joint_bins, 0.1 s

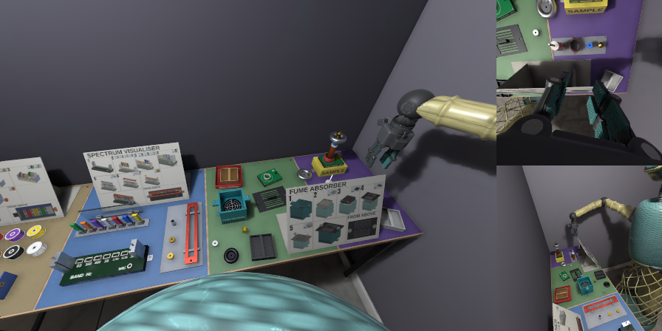R joints 119 65 56 105 -80 -80 -141, 703 -432 335, 0 0 -100, -5 -100 0, 42. Torso joints 831. Base. Head 6 46. Camera 130 7 849, 69 7 -72, 10 -99 0

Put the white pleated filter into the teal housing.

131 135 125 126 126 127 122 96 128 128 128 128 128 128
